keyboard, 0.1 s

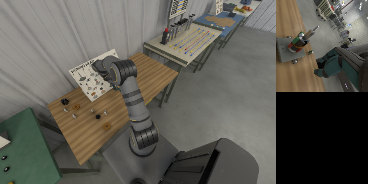R -146 590 462, -3 99 -15, 96 -1 -29, 17, tips 13 19 105, 13 60 106, 5 37 62. Base. Camera 761, 0 80 61, 100 0 0

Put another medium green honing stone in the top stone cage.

> a5 f6 w9 i2 q2 x1
